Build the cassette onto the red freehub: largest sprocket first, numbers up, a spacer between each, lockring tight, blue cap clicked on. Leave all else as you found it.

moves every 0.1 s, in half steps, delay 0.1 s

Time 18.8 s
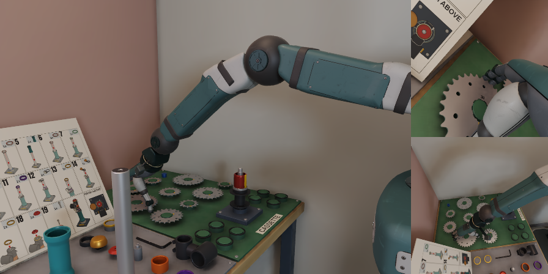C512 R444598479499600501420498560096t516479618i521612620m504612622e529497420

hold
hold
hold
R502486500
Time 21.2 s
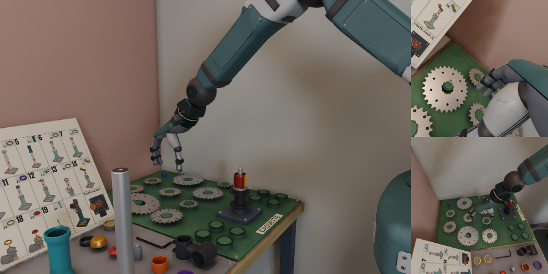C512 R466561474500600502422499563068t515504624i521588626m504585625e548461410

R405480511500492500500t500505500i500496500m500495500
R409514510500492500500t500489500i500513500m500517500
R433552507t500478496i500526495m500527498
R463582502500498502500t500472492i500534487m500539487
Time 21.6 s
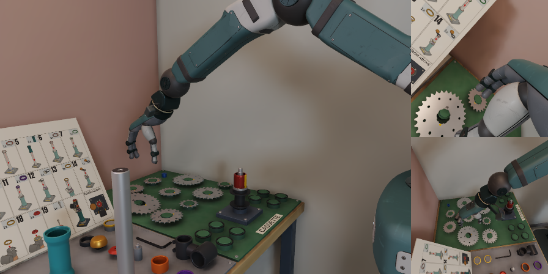C512 R450564476500600502419499559089t515495624i521600625m504598626e539472413

R485596501499502504500t501473487i500522488
R498588500t499482490i500515490m500515491
R502568499t498491494m500506496
R500540498t499497496
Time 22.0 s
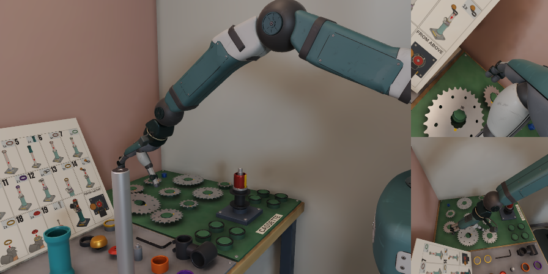C512 R448582476499600501420499560096t515469612i521624612m504624613e534482417

R500518500
Rt501499499
hold
hold
R504502501509490498500t500506505i500488509m500488509
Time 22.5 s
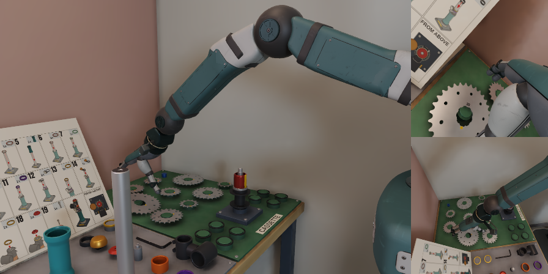C512 R448585476499600501420498560096t515468611i521625611m504626612e533484417

R508504502519478496500t500513508
R508504502524474495500i500486509m500488508
R508504502524474495500
R508504502524476495500t500503502m500495503
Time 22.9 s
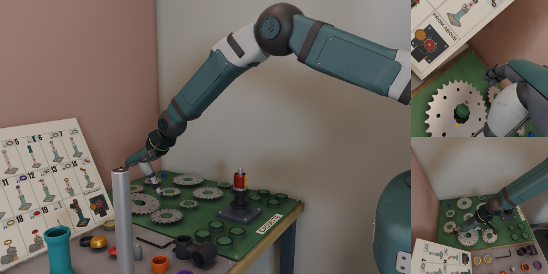C512 R450585477500599514412493546096t515479618i521612621m504613621e534482416

R510506502522478495500t500503502
R506504501514486495500t500503502m499500500
Rt500502500i500494502m500497501
Rt500499500i500499500m500499500
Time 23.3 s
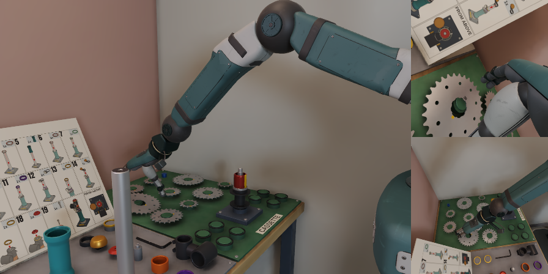C512 R451586477501596527406492533096t515483621i521609622m504610623e534481416

Rt500505502i500498501m500498501
Rt500514504i500495502m500496501
R500500500502500500500t500518504i500491503m500494501
R500506500t500496499i500503499m500502500
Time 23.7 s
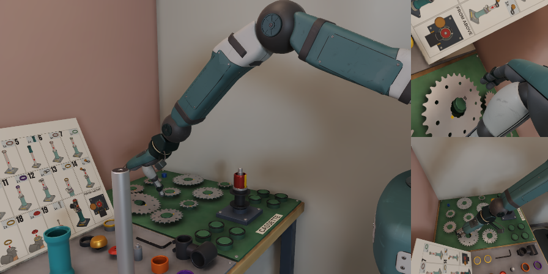C512 R451586477501596527406491533094t515495624i521602625m504605625e534481416

R500510500500500500500t500490497m500504499
R500514500
R500514500
R500514500
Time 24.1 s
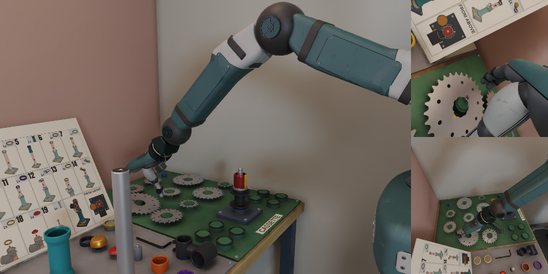C512 R451588477501596527406491533096t515486621i521608623m504609624e533483417

R500514500
R500514500
R500514500
R500514500
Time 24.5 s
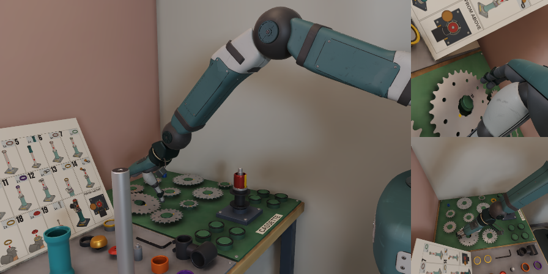C512 R451591477501596527406491533096t515485621i521609623m504609624e532485417

R500512500
R500512500
R500512500
R498508500
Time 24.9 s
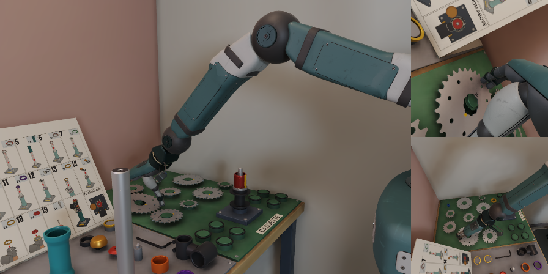C512 R451594478501596527406491533096t515485621i521609622m504609624e532487418

R496504501
R496500501
R496500501
R495498503i501500500
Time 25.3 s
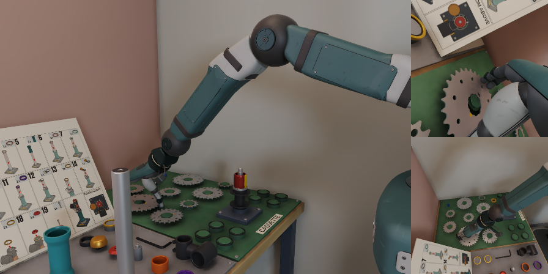C512 R450595478501596527406491533096t515485621i521609622m504609624e531488418

hold
R498500501
R498500501
R496500501
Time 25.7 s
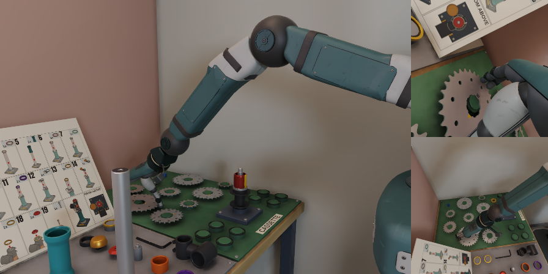C512 R449595478501596527406491533096t515485621i522609622m504609624e531488418

R496500501
R496500501i499500500
R498500501
R498502501
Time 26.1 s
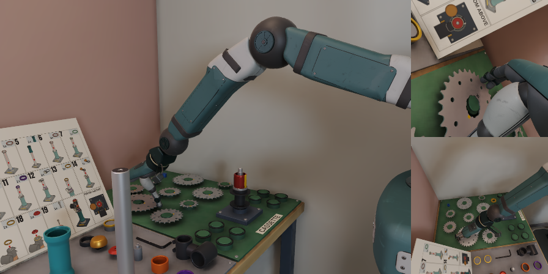C512 R449595478500596527406491533096t515485621i521609622m504609624e531489418

R498502501
R496502501
R496500501
R495500503
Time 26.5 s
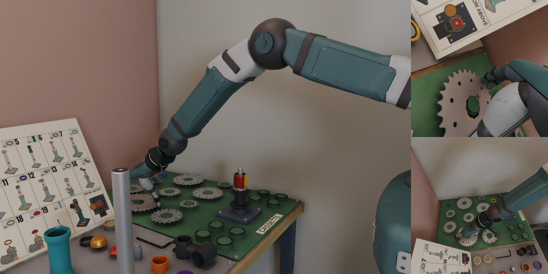C512 R448595479500596527406491533096t515484621i521609622m504609624e531490418

Ri501501500
R498500501
R498500501t500500501
R496502501
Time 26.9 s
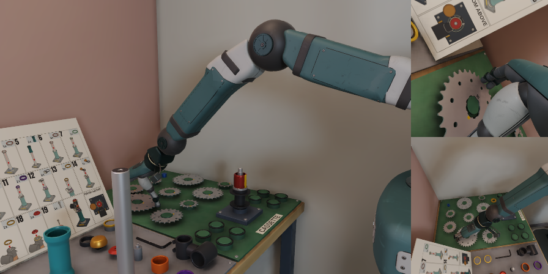C512 R447595479500596527406491533096t515484621i521610622m504609624e531490418

R496502501i500499500
R498500501
Rt500501500
hold
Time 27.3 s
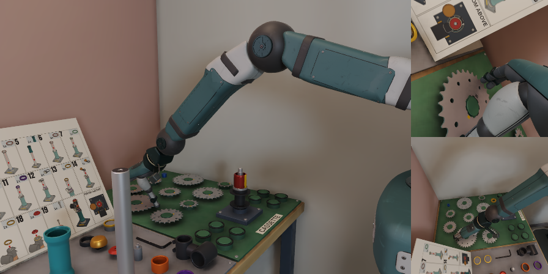C512 R447595479500596527406491533096t515484622i521609623m504609624e530491418

hold
hold
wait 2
R500496500
R502494499
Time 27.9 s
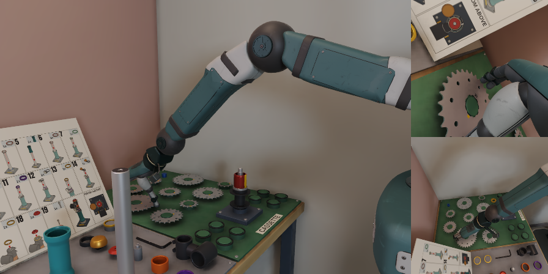C512 R447595479500596527406491533096t515485622i521609622m504609624e530490418

R502492499
R502492499
R502494499500500500500
R502492499
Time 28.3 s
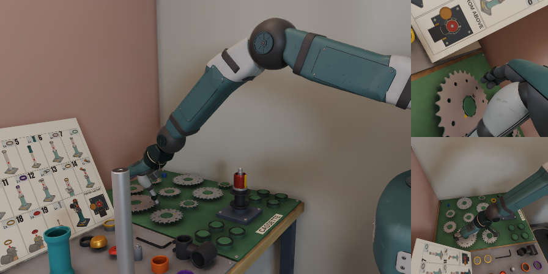C512 R447593479500596527406491533096t515485622i521609622m504609624e531489418

R500484500
R498476501
R498470501
R498470501
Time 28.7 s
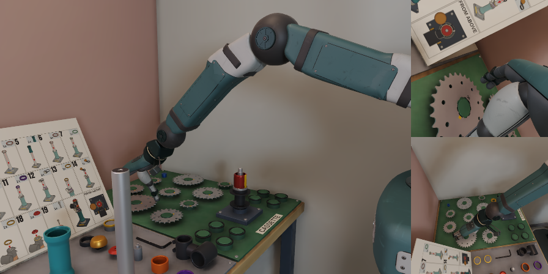C512 R447588479500596527406491533096t515485622i521609622m504609624e532486417

R498482501
hold
hold
hold
R503496497491510502500t500494496i500506496m500506496
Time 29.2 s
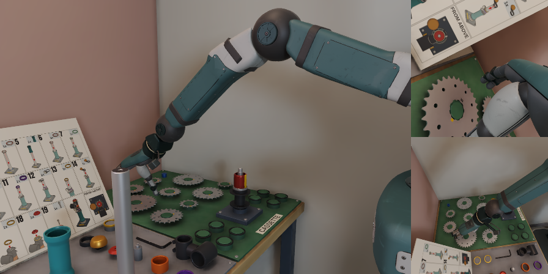C512 R447586479500596527406491533096t515485622i521609622m504609624e532485417

R505494495481520504500t500488493i500516489m500517488
R506494493476526505500t499484490
R506494493476526507500t500489493i500511492m500510493
R506494491476526505500t500494495i500504497
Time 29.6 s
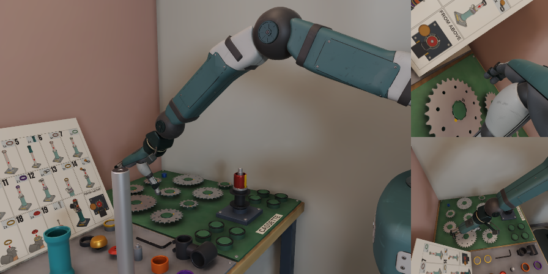C512 R447585478500599514412494547096t515471614i521623613m504624613e533484417

R506496493478526505500
R503498497487516503500
hold
hold
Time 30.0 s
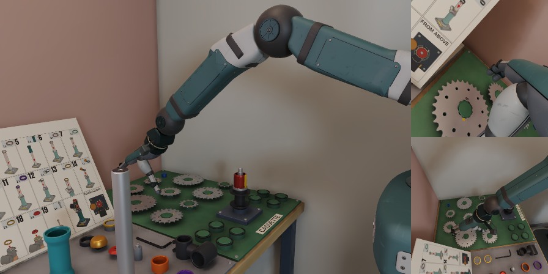C512 R448584476498600501420498560096t515468611i521625611m504625612e533483417

R495506511506502508500t500503502i500496503m500496503
R490514524512502517500i500498501m500499500
R490516526512502517500t500509506i500494503m500497501
R491512521511502513500t500502501i500499500m500499500
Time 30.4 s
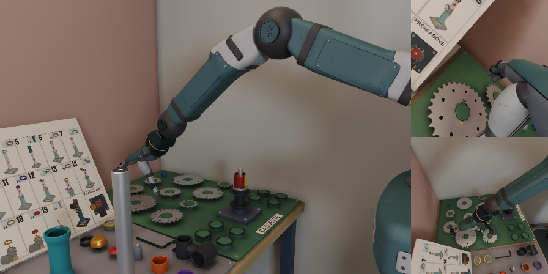C512 R447586479491599507421489560096t515470612i521623613m504623614e533486418

R495506513506500508500t500506503i500495503m500497502
Rt501511505i499491504m500495502
Rt501515507i499489505m500494502
Rt500495497i500504498m500502500
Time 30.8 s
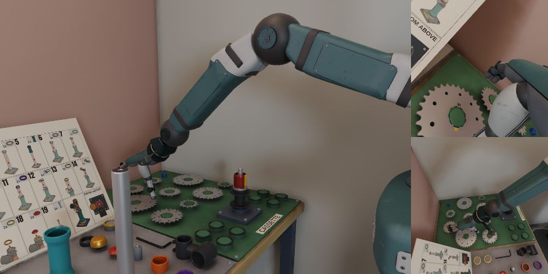C512 R445588482487599511422483560096t516480618i521615617m504619615e533487419

Rt499494497i500505498m500502500
Rt499488494i501508497m500504500
R500502500t500494497
R502514499m500501500
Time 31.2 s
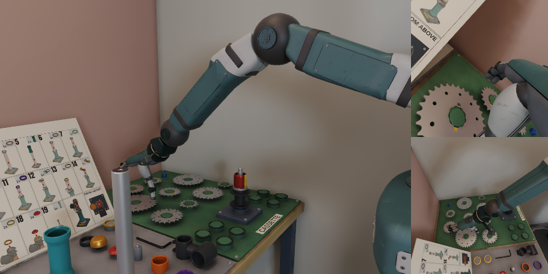C512 R445587482487599511422483560096t515474615i521619615m504621616e533487419

R502528499
R502532500
R502526500
R500520500
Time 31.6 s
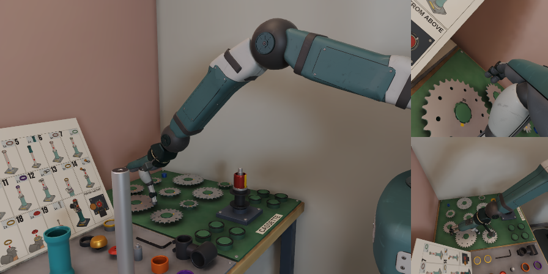C512 R446593482487599511422483560096t515472614i521621615m504622616e532490420

R498514501
R495510505
R493504504
R493500503
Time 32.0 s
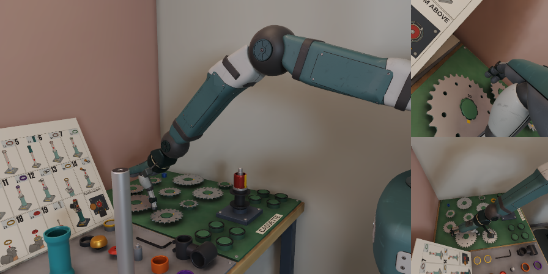C512 R445596482487599511422483560096t515472614i521621615m504622616e531493420

R497498497
hold
hold
hold
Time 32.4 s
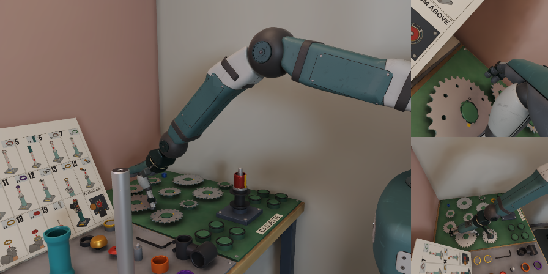C512 R444595482486599511422483560096t515472614i521621615m504622616e531493420

R498500500
R499500498
R506502493
R511502490498500500500
R507506489496500493500
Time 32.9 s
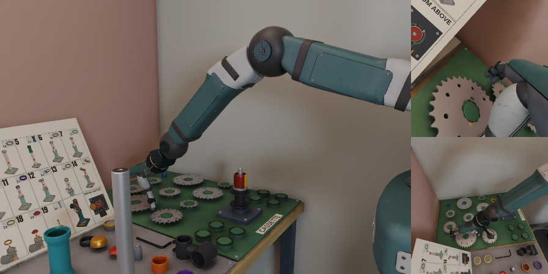C512 R445596480487599510422483560096t515472614i521621615m504622616e531492420

R498510491491498488500
R492514492488498483500
R491512494487498485500
R495508495492500490500
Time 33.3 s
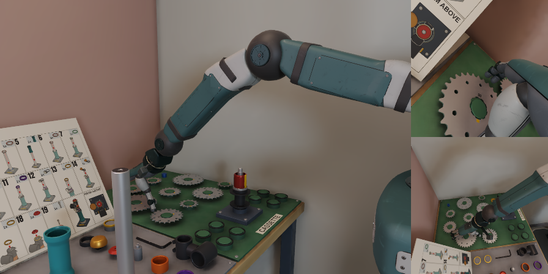C512 R445598479497600502420496560096t515472614i521621615m504622616e529496420

hold
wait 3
R500500502
hold
hold
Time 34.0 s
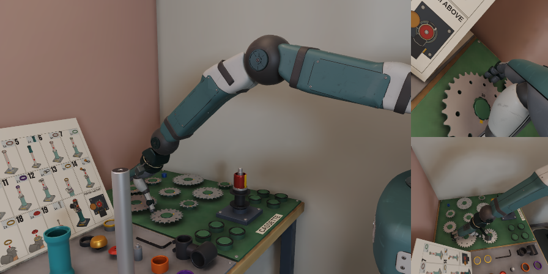C512 R444599478499600501420498560096t515472614i521621615m504622616e529497420

Rt500504503i500496504m500495504
Rt500505503i500496503
Ri500494504m500495504
Ri500492505m500497502
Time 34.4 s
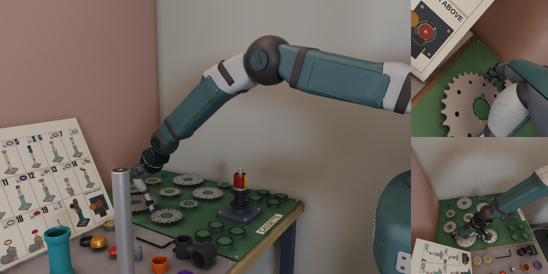C512 R444599478499600501420498560096t515476616i521617618m504618619e529497420

Rt500502501i500494503m500500499
Rt500502501i500499500m500501499
Ri500496501m500498501
Rt500503501i500494502m500496502
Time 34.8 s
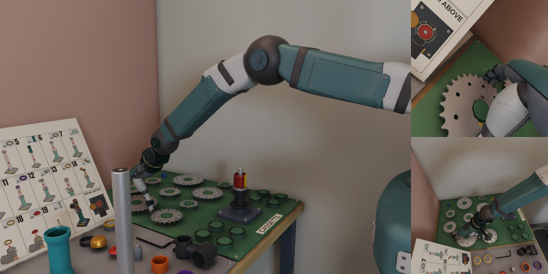C512 R444599478498600501420498560096t515478617i521614620m504617619e529497420

Rt500506502i499491504m500494502
Rt500506502
Rt500507503i499491504m500496502
hold
Rm500496501
Ri500491503
hold
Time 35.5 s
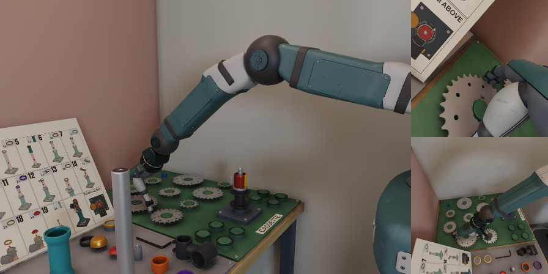C512 R444598478498600501420498560096t516479618i521612621m504613621e529497420

hold
R500502500
hold
R500498502
R500494502t498506502
hold
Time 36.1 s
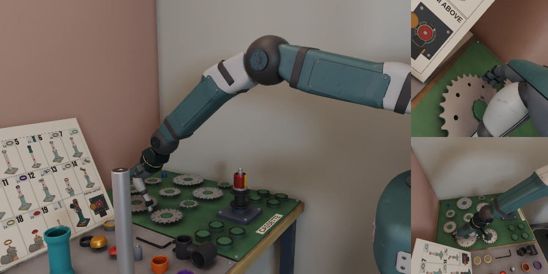C512 R444598478499600501420498560096t516479618i521612621m504613621e529497420

hold
hold
hold
R500502500
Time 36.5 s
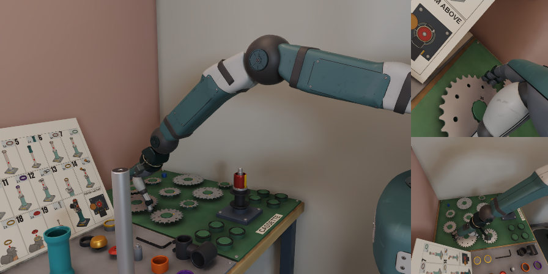C512 R444598478499600501420498560096t515480618i522612621m504613621e529497420

R500506500
hold
Rt501504502i500494503m500497501
Rt500501501i500498501m500499501
Rt500499499i500501499m500501499
Rt500498498i500503497m500504497
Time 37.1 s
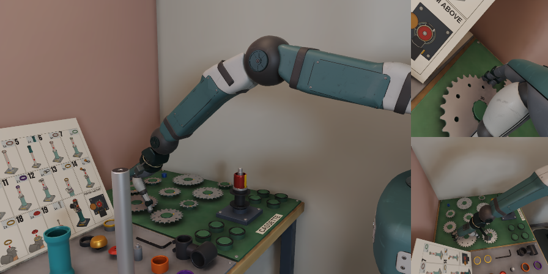C512 R444598479498600501420498560096t515478618i522612621m504613622e529497420

Rt504495497i500505497m500505496
Rt504493495i500510493m500508494
Rt498495496i500507495m500505496
Rt497499498m500503498
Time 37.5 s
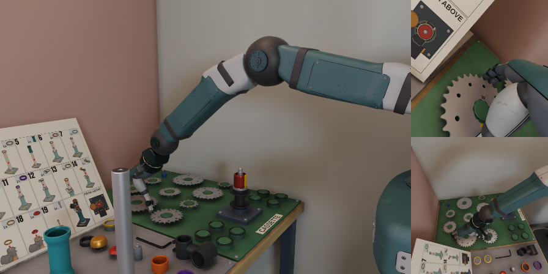C512 R444599478499600501420498560096t519472614i522620616m504620616e529497420

Rt497501500
Ri499500500
hold
hold
hold
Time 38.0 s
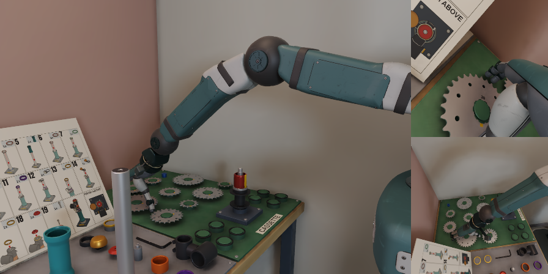C512 R444599478499600501420498560096t514472614i521622614m504622615e529497420

R502500500
R504500501
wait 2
Rt501503503i500495504m500495504
Rt501505504
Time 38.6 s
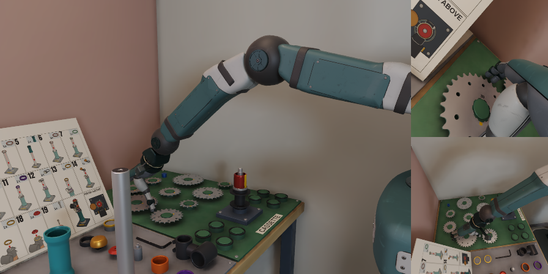C512 R445599479499600501420498560096t515473614i521621615m504621616e529497420

Rt501504503i500494504m500495504
Ri500493504m500495503
Rt500501500i500493504m500495503
Rt500502501i500494503m500495503
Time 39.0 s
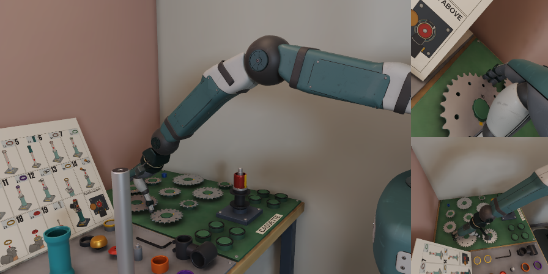C512 R445599479499600501420498560096t516477617i521614620m504615621e529497420

Rt500501500i500499501m500499500
Rt500503501i500497501
Rt500507502i500494502m500498500
Rt500508503i500492503m500496501
hold
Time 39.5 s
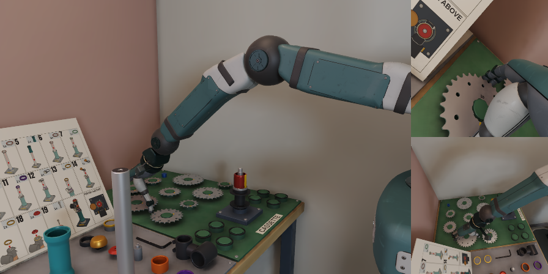C512 R445599479499600501420498560096t516480618i521613620m504614621e529497420

Rt499507503i499491504m500494502
hold
Ri499491503
Rm500496501
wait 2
R500502502
R500498502
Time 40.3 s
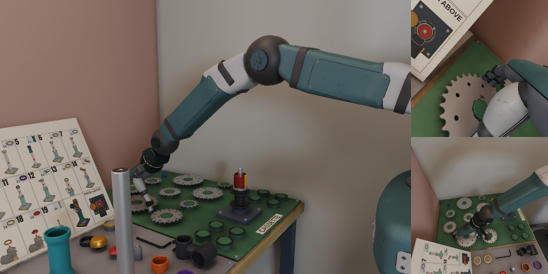C512 R444599479498600501420498560096t515479618i521612621m504613622e529497420

R500494500
R500494500
hold
hold
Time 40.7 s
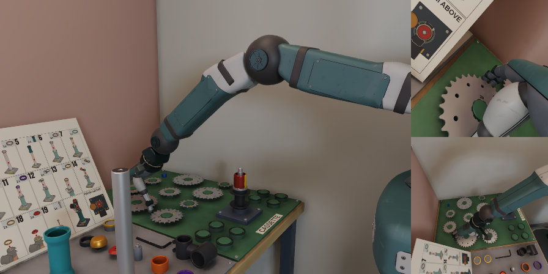C512 R444598479499600501420498560096t516479618i521612621m504613622e529497420

hold
R500502502
R500506500
hold
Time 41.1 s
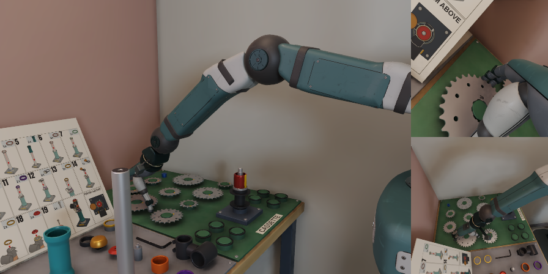C512 R444598479499600501420498560096t516479618i521612621m504613622e529497420

R502502500t498506502i499494502m501497501
Rt500502501i500498501m500499500
Rt500499499i500501499m500501499
R500502500t500497498i500503498m500503498
Rt500495497i500504497m500505497
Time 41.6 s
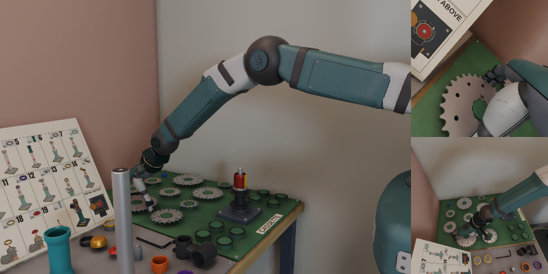C512 R444599479499600501420498560096t516478618i521614620m504614621e529497420

Rt504493495i500509493m500508494
Rt498495496i500507495m500506495
Rt499498498i500504497
hold
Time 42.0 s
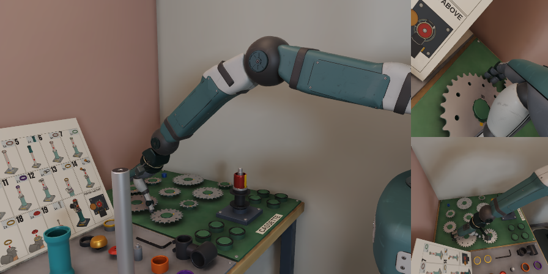C512 R444599479499600501420498560096t516471613i521622614m504622615e529497420

hold
R500484500
R502466500501500502500
R505458503504500507500
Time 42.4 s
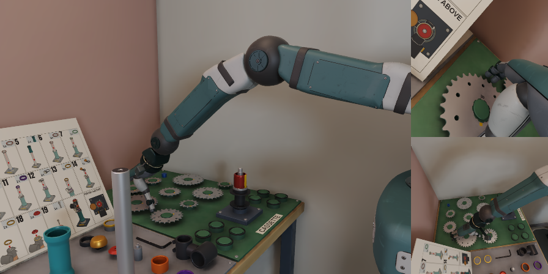C512 R444596479498600501420498560096t515472614i521622614m504622615e530495420

R508460508510502511500
R509468512511502515500
R511474513512502517500
R508484508
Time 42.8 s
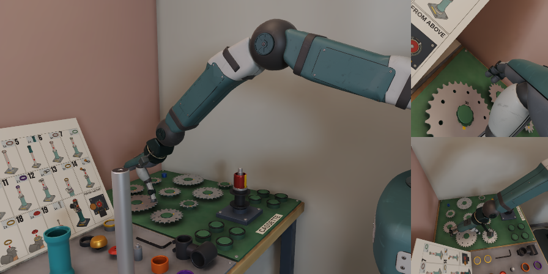C512 R446588481488599509422485560096t515472614i521622614m504622615e533487419

R503494503503500503500
hold
hold
hold
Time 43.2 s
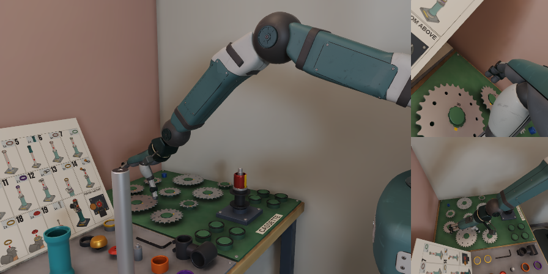C512 R446588482486598511422483560096t515472614i521622614m504622615e533486419

R498514500
R498528500
R498532500
R498526500
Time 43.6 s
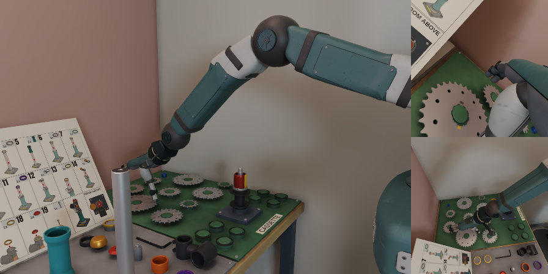C512 R446591482487599511422483560096t515472614i521622614m504622615e532489420

R498522500
R496516501
R495508503
R493502504
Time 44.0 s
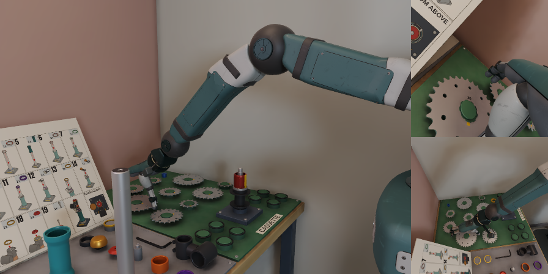C512 R445596482487599511422483560096t515472614i521622614m504622615e531493420

hold
R496500499
hold
R498500500500500500500
